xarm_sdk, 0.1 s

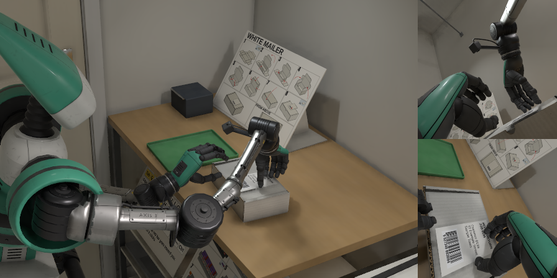R 672 -36 902, -4 -3 -100, 72 69 -5, 46, tips 15 16 124, 21 78 126, 4 77 125, -13 78 122, -27 80 109. L 562 14 935, 96 10 -27, -27 -1 -96, 39, tips 15 -20 124, 21 -74 125, 4 -74 125, -13 -73 121, -27 -76 109. Base. Camera -95 -1323 1834, 37 80 -48, 91 -41 2
right.set_servo_cartesian([671.9, -36.3, 902.1, -176.9, -0.2, 133.9])
right.set_gripper_position(411)
right.move_thumb(14.8, 16.2, 124.5)
right.move_index(21.0, 78.1, 125.7)
right.move_middle(3.6, 77.3, 125.4)
right.move_ring(-12.6, 77.7, 121.8)
right.move_little(-27.0, 80.1, 109.0)
left.set_servo_cartesian([561.6, 14.1, 935.0, -105.9, 0.8, -84.3])
left.set_gripper_position(341)
left.move_thumb(14.5, -20.4, 123.7)
left.move_index(20.9, -73.7, 125.1)
left.move_middle(4.2, -74.2, 125.4)
left.move_ring(-12.8, -73.2, 121.3)
left.move_little(-27.2, -76.2, 109.4)
base.move(0.0, 0.0, 0.0)

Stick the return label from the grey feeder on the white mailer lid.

right.set_servo_cartesian([674.2, -38.3, 891.4, -175.5, -0.5, 133.7])
right.set_gripper_position(468)
right.move_thumb(14.8, 16.9, 124.5)
right.move_index(20.3, 81.7, 125.5)
right.move_middle(3.1, 86.0, 127.8)
right.move_ring(-12.7, 77.5, 121.7)
right.move_little(-27.0, 79.9, 109.0)
left.set_servo_cartesian([565.1, 57.4, 943.7, -109.8, 0.8, -85.8])
left.set_gripper_position(400)
left.move_thumb(14.5, -16.6, 124.3)
left.move_index(20.9, -76.7, 125.0)
left.move_middle(4.3, -77.0, 125.3)
left.move_ring(-12.8, -77.1, 121.2)
left.move_little(-27.2, -80.1, 109.2)
